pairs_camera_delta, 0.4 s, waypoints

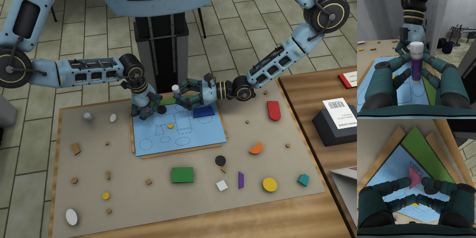R -105 -26 928, 18 58 79, 54 -73 42, 15, tips 19 -16 108, 19 15 109, -19 6 108, -19 -7 107. L -1 -83 875, -98 9 17, 1 -86 51, 16, tips 18 16 130, 19 -16 130, -19 -16 130, -19 16 130. Base. Camera 805, -2 -50 -86

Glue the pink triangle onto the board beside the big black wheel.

R: position x=+1 y=+6 z=+12 rotation rx=+0.0 ry=-0.7 rz=-1.2 grip=-15 thumb thumb_x=+0 thumb_y=+1 thumb_z=-1 index index_x=+0 index_y=-3 index_z=-1 middle middle_x=+0 middle_y=-1 middle_z=-1 ring ring_x=+0 ring_y=+1 ring_z=-1 | L: position x=+0 y=+0 z=+0 grip=-15 thumb thumb_x=+0 thumb_y=-22 thumb_z=-9 index index_x=-1 index_y=+35 index_z=-22 middle middle_x=-1 middle_y=+36 middle_z=-24 ring ring_x=-1 ring_y=-37 ring_z=-25 | base forward=+0 left=+0 turn_left=+0.0
